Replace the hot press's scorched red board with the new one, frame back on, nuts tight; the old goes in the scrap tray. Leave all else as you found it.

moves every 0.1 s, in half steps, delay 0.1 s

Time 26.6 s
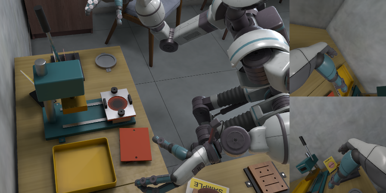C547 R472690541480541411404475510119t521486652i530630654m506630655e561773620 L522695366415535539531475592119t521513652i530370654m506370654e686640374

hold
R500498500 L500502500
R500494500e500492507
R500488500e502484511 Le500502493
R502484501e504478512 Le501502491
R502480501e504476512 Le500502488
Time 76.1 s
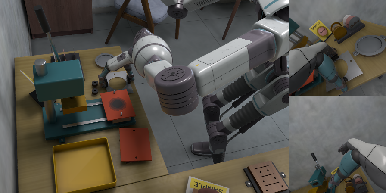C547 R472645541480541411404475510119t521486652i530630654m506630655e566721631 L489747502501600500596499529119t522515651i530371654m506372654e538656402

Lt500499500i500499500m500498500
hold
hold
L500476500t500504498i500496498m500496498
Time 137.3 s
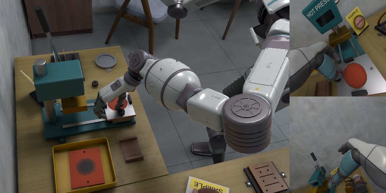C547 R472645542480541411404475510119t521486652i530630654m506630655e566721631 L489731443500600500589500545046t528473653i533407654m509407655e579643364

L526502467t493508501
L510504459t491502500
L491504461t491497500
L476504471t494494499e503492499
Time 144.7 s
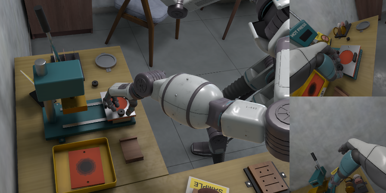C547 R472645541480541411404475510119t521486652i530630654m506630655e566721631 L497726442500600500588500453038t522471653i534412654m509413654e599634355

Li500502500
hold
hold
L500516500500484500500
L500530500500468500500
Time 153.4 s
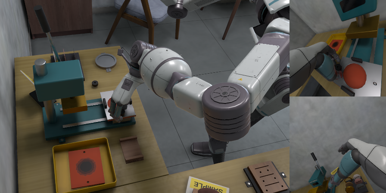C547 R472645541480541411404475510119t521486652i530630654m506630655e566721631 L497731443499600501528499596037t522471653i533414654m509414654e560643377

L499498502498466496500
hold
hold
hold
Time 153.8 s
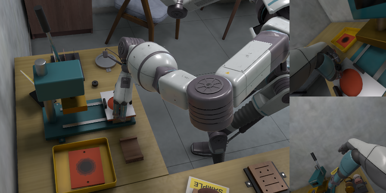C547 R472645541480541411404475510119t521486652i530630654m506630655e566721631 L497731443500600500505500600037t522471653i533414654m509414654e556642380

hold
Lm500501500
Lt500496500i500504500m500504500
Lt500495500m500505500
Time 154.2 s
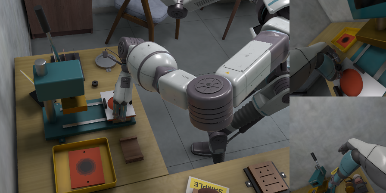C547 R472645541480541411404475510119t521486652i530630654m506630655e566721631 L497731443501600500505500600035t522470653i533415654m509415654e556642380

Li500505500m500505500
Lt500496500i500505500m500505500
Lt500496500i500505500m500505500
Lt500501500i500505500m501505500
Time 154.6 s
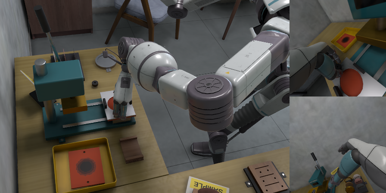C547 R472645541480541411404475510119t521486652i530630654m506630655e566721631 L497731443501600500505500600024t522465653i533421655m509422655e556642380

Li500505500m501505500
Li500505500m500500499
Lt500493499i500502499m499503498
Lt501484496i499505498m499507497
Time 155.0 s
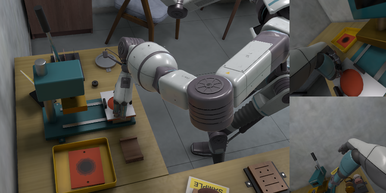C547 R472645541480541411404475510119t521486652i530630654m506630655e566721631 L497731443500600500505500600022t522467653i534425655m509423654e556642380

Lt501479495i499508497m499510497
Lt501484496i499507498m500508497
L500500500502526501500i499508498m500508497
L500500500502562501500
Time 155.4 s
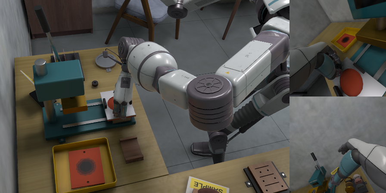C547 R472645542480541411404475510119t521486652i530630654m506630655e566721631 L497731443501600500511500599019t522464653i534425654m509424654e557642379

L501500498502588501500t501483495i498508497m500509496
L501500498502596501500t502480494i498509497m499510496e571476448
L501500498502596501500t502478493i498510496m499511495
L501500498502596501500t501477493
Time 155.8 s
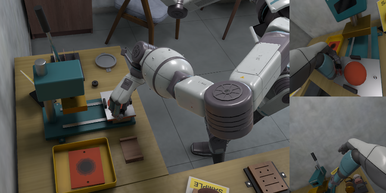C547 R472645542480541411404475510119t521486652i530630654m506630655e566721631 L497731443501600500568500574018t523464653i533425654m508425654e570638369

L501500498502596501500m500510496
L501500498503596502500e603494447
L502500497504594500500
L502500497504592500500
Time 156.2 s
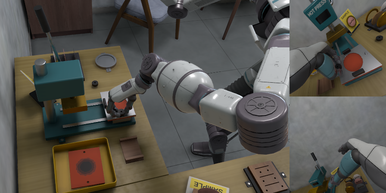C547 R472645541480541411404475510119t521486652i530630654m506630655e566721631 L497731443501600499599500516018t523463653i534425654m509425654e588637359

L502502497503584499500
L501502498503574499500e537486486
L499502497503566499500t498479493
L499500497503548499500
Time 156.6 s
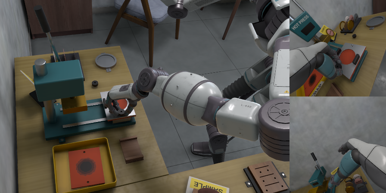C547 R472645541480541411404475510119t521486652i530630654m506630655e566721631 L497731443500600498593500463018t524463653i534424654m509425654e596634356

L499500497503524499500
hold
hold
Lt497480494
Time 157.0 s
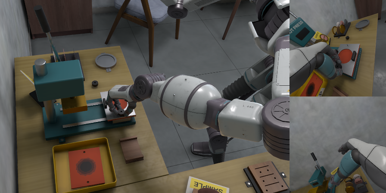C547 R472645542480541411404475510119t521486652i530630654m506630655e566721631 L497731443500600499588500453019t524463653i534424654m509424654e597634356

Lt498490497i499505498m500505498
L499498497t501500500i500499500m500501500
Lt500501500m500499500
hold
L500496500t499501500i499500500m500499500
L500494500t499501500i500499500m500499500
L500488500t499505500i500495500m500494500
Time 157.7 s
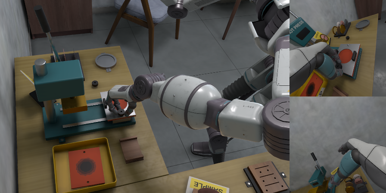C547 R472645541480541411404475510119t521486652i530630654m506630655e566721631 L497730442500600499588500453023t524465653i534421655m509423655e597634356

L500482500t498507500i500491500m500490500
L500476500t498505500m500492500
L500476500t498501500i500496500m500496500
L500484500
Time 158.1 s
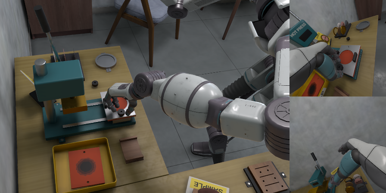C547 R472645541480541411404475510119t521486652i530630654m506630655e566721631 L497727442500600500588500453037t523471653i534413655m509414655e599633356

L500492500i500501500
hold
hold
hold
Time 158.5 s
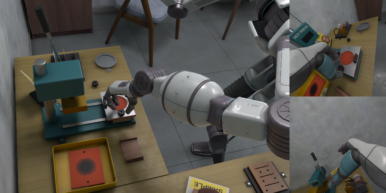C547 R472645541480541411404475510119t521486652i530630654m506630655e566721631 L497725442500600500588500453036t522470653i534414655m509414655e599633355

L500516500500484500500
L500530500500468500500
L500534500500460500500
L499524502500458500500
L499512502500444500500
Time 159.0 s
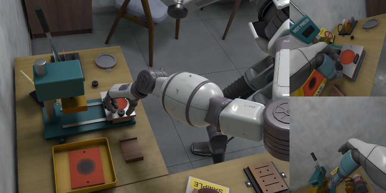C547 R472645541480541411404475510119t521486652i530630654m506630655e566721631 L497730442501600500596500472036t522470653i534414655m509414655e596636356

L502504501499428502500
L502500501499418502500
L501500503497416501500
L499500502497414501500
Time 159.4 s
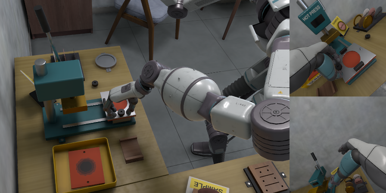C547 R472645541480541411404475510119t521486652i530630654m506630655e566721631 L497731442500600501598500522036t522470653i534414655m509414655e587639360

L499500502496414500500e410508544
L499500502497414498500
L499500502497418498500e407492557
L501502503497444498500
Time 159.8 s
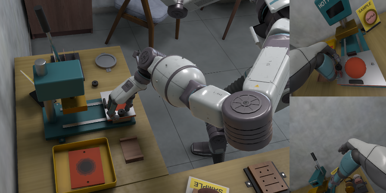C547 R472645541480541411404475510119t521486652i530630654m506630655e566721631 L497731443499600501568499573036t522470653i534414655m509414655e570640369

L499498502
hold
hold
hold
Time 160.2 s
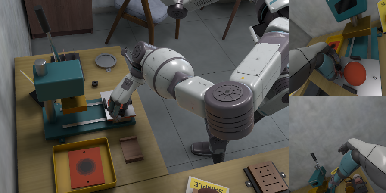C547 R472645541480541411404475510119t521486652i530630654m506630655e566721631 L497731443500600500555500584036t522470653i534414655m509414655e566639372

Lt500499500i500502500m500502500
Lt500495500i500505500m500505500
Li500505500m500505500
Lt499496500i500505500m500505500
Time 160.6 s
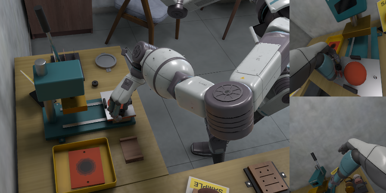C547 R472645542480541411404475510119t521486652i530630654m506630655e566721631 L497731443500600500555500584030t522467653i534417655m509417655e566639372

Lt499500500i500505500m500505500
Lt499501500i500505500m500505500
Li500506500m500505500
Li500506500m500506500
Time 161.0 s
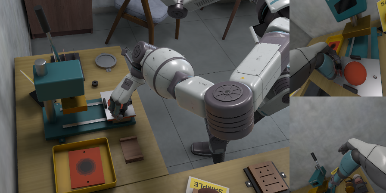C547 R472645541480541411404475510119t521486652i530630654m506630655e566721631 L497731443500600500555500584024t521467653i534423655m509423655e566639372

Lt500495499i499502499m500502499
Lt501485497i499506498m500506497
Lt502476493i498509496m499509495
Lt503474492i498512496m499511495
L500500500500502500500t503474492i498513495m499513494
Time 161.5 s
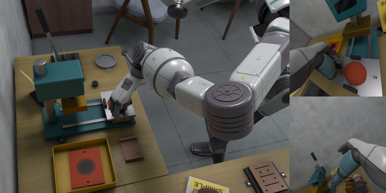C547 R472645541480541411404475510119t521486652i530630654m506630655e566721631 L497731443500600500555500584019t521464653i534425654m508424654e566639372

L501500498500528500500
L501500498500560500500
L501498498502580501500m500512495
L501500498503586499500e585486452
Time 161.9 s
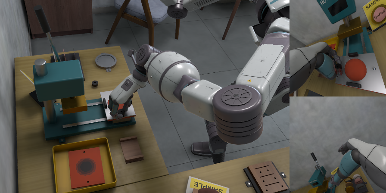C547 R472645541480541411404475510119t521486652i530630654m506630655e566721631 L497731443501600499579500561018t524464653i534425654m508426654e575639366

L500500500503586499500t499475492
L500500500502586501500
L500500500503586502500t496476492i497514496
L501500498504586500500
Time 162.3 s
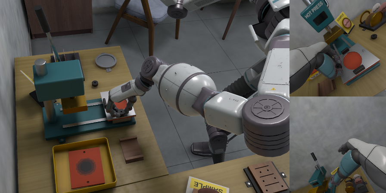C547 R472645541480541411404475510119t521486652i530630654m506630655e566721631 L497731443501600499600499506017t526463653i534424654m509427654e591637358

L502500501503578499500e543490485
L502500501503570499500t493477492i498516495m500509496
L502500501503558499500
L502500501503536499500
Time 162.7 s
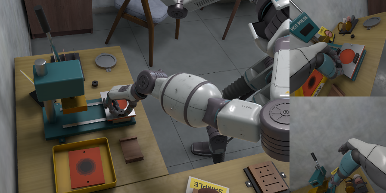C547 R472645541480541411404475510119t521486652i530630654m506630655e566721631 L497731442500600499591499459017t528462653i534423655m509427654e597635356

L502500501t491477492
L502500501500498500500
Lt489477492
hold
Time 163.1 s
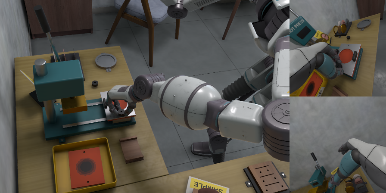C547 R472645541480541411404475510119t521486652i530630654m506630655e566721631 L497731442500600500590500456017t528462653i534424655m509427654e597635356

hold
Lt488477492i497515495m500508497
Lt492483494i498512496m500506497
L500498500t497494499i499504499m500502499
Lt500501500i501500500m500500499
L502496501m500499500
L502496501t499500500i500499500m500499500
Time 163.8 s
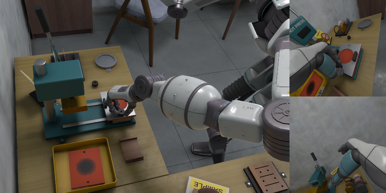C547 R472645541480541411404475510119t521486652i530630654m506630655e566721631 L497731442500600500590500456019t529464653i534422655m509426654e597635356

L502494501t499501500m500499500
L502494501t499503500i499498500m500497500
L502488501t497507500i499492499m500490500
L500482500t495507500i499491499m500487500
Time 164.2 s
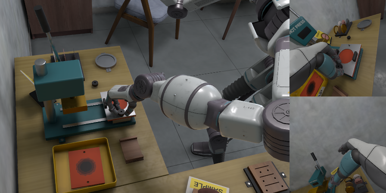C547 R472645541480541411404475510119t521486652i530630654m506630655e566721631 L497730442500600500590500456024t528466653i534420656m509423654e598635356

L500476500t495504500i500494499
L500474500t496500500i500499500m500497500
L500482500
hold
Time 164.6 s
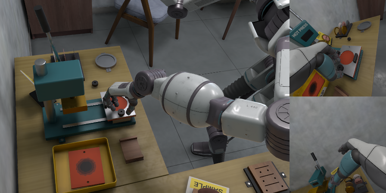C547 R472645541480541411404475510119t521486652i530630654m506630655e566721631 L497725442500600500590500455038t523471653i534413655m509412654e599634355

hold
hold
L489494517500494500500t499503500i500497500m500497501
L477488535500486500500t499505500i500495500m500495501
L459488564500476500500m500496500e417482533
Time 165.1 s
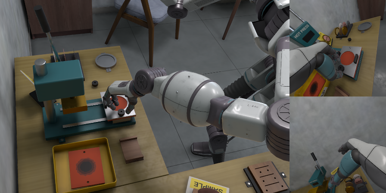C547 R472645541480541411404475510119t521486652i530630654m506630655e566721631 L496724444500600500591500458039t522472653i534412655m509412655e596633357

L447496583498470499500e393486545
L440498597497466501500e377494559
L439502599499464502500e374500571
L439500599499462502500e375498581
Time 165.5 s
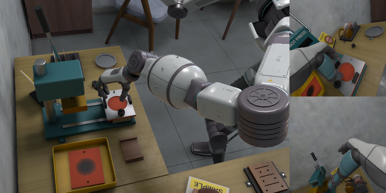C547 R472645542480541411404475510119t521486652i530630654m506630655e566721631 L485723461501600500598499478046t521475653i534409655m509409654e572631368

L439500599499462502500e376502590
L441504600499464502500e384506597
L443516597499468502500e392512602
L445532586499478502500
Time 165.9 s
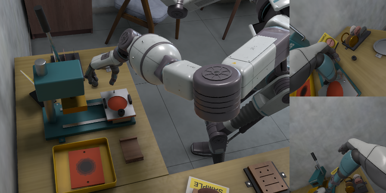C547 R472645541480541411404475510119t521486652i530630654m506630655e566721631 L473724481501600500600499504046t521475653i534409655m509409654e549632386

L456560572499488502500
L469562552499494502500
L479548536
L489528517
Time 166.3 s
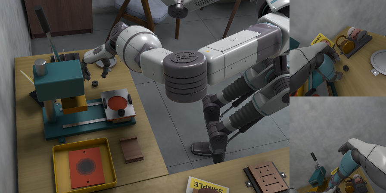C547 R472645542480541411404475510119t521486652i530630654m506630655e566721631 L465734494501600499599499512046t521475653i534409655m509409654e538639400

hold
hold
hold
hold
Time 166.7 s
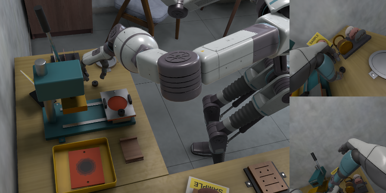C547 R472645541480541411404475510119t521486652i530630654m506630655e566721631 L464736496500600499599500512046t521475653i534409655m509409654e537640401

hold
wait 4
L500498500
hold
hold
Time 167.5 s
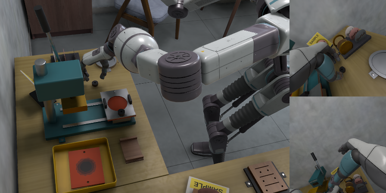C547 R472645541480541411404475510119t521486652i530630654m506630655e566721631 L464736496500600500599500512046t521475653i534409655m509409654e537640401

hold
L502520501t500496500i500503500m500501500
L502542501t500497500i500501500m501500500
L503554499t501491498i500504499m500503499
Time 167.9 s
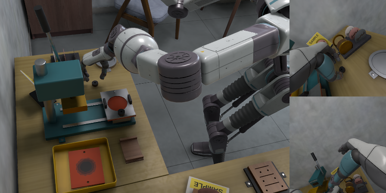C547 R472645541480541411404475510119t521486652i530630654m506630655e566721631 L465740496500600499599500512043t521473653i534410655m509409654e537642401

L499546497502500501500t500498500i500502500m500501500
L501528498t500499500
Lt500493499i500504499m500503499
Lt500501500i500501500m500501500
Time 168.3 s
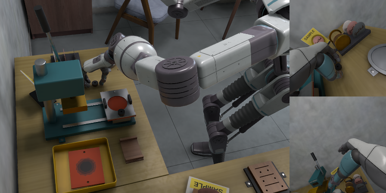C547 R472645541480541411404475510119t521486652i530630654m506630655e566721631 L465746496500600500599500512036t522469653i534413654m509411654e537646402

Lm500502500
Lm500500501
Lt500498500i500502500m500502500
Lt500496500i500505500m500504500
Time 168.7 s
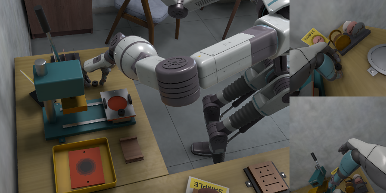C547 R472645541480541411404475510119t521486652i530630654m506630655e566721631 L465746496500600500599500512036t522470653i534414655m509413654e537646402

Li500505500m500504500
L500500500t500497500i500505500m500504500
Lt500497500i500505500m500504500
Li500505500m500504500
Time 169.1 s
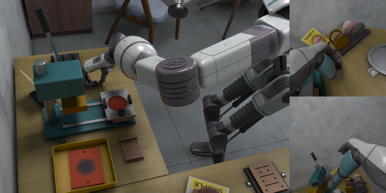C547 R472645541480541411404475510119t521486652i530630654m506630655e566721631 L465746496500600500599500512026t522465653i534420655m509418654e537646402

Lt500497500i500505500m500504500
Lt500502500i500501500m500504500
Lm500504500
Li500499499m500504500
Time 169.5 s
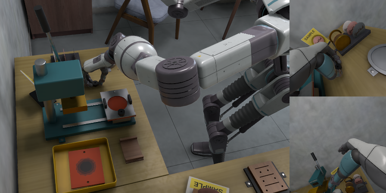C547 R472645541480541411404475510119t521486652i530630654m506630655e566721631 L465746496500600500599500512024t521466653i534422655m509423654e537646402

Lm500504500
Lt500498500i500502500m501500500
Lt500493499i499504500m500500499
Lt500492499m500501499
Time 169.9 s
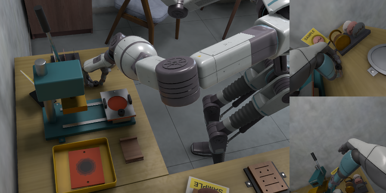C547 R472645541480541411404475510119t521486652i530630654m506630655e566721631 L465746496500600500599500512022t522466653i534423655m509424654e537646402

Li499504499m499503499
Lt500493499m500504499
Lt500492498i500505498
Lt501491498m500504499
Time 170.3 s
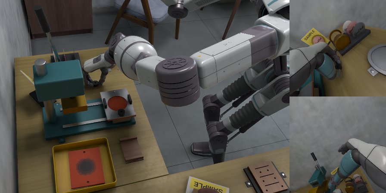C547 R472645541480541411404475510119t521486652i530630654m506630655e566721631 L465746496500600500599500512021t522465653i533424655m509424654e537646402

Lt501490498i499506499m499505499
L500496500m499505498
L501474498e500478496
L503446495
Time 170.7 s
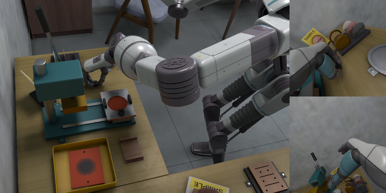C547 R472645541480541411404475510119t521486652i530630654m506630655e566721631 L465744495500600500599500512020t522465653i533424655m508425654e537645401

L512416489t500489497
L524404477
L548424455
L568456434t500488497i499507498m500505498e561472430
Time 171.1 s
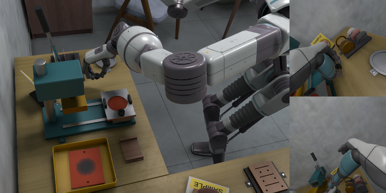C547 R472645542480541411404475510119t521486652i530630654m506630655e566721631 L469727491499600500599501512020t522464653i533424655m508425654e543635393

L581484421t501487497m500506498e573488423
L580494423t501486496i499508497e577494424
L567506436e566500438
L548508455
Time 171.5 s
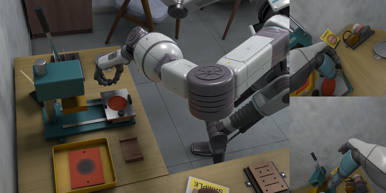C547 R472645541480541411404475510119t521486652i530630654m506630655e566721631 L485726476499600501599501512019t521464653i534424655m509425654e558634378

L525506476
Lt500491498i499505498m500505498
hold
L499502502
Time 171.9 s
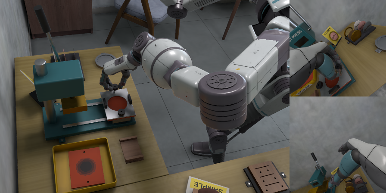C547 R472645542480541411404475510119t521486652i530630654m506630655e566721631 L488726473500600500599500512020t521465653i534424654m509425654e561634376

hold
hold
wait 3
L498502499
L496504500500498500500
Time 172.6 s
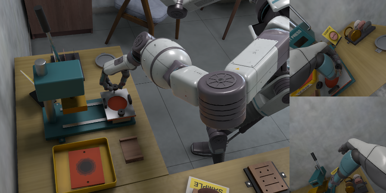C547 R472645541480541411404475510119t521486652i530630654m506630655e566721631 L488726473500600500599500512020t521465653i533424654m509425654e561634376

L496508500
L497510501
L500512500
L500512500
